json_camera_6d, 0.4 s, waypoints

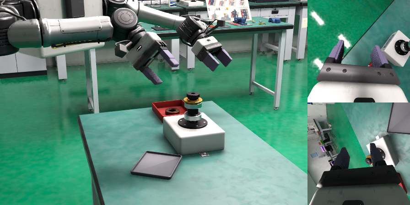R 28 -82 1072, 65 74 -19, -65 67 36, 56. L 233 -137 1408, 60 74 -31, -67 25 -70, 72. Base. Camera 521, -2 -95 -33
{"right": {"position": [0.028, -0.082, 1.072], "rotation": [-0.391, 0.103, -0.914, -0.654, 0.668, 0.355], "gripper": 0.056}, "left": {"position": [0.233, -0.137, 1.408], "rotation": [0.437, -0.629, -0.643, -0.667, 0.253, -0.701], "gripper": 0.072}, "base": [0.000, 0.000, 0.000]}

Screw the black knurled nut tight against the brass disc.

{"done": true}
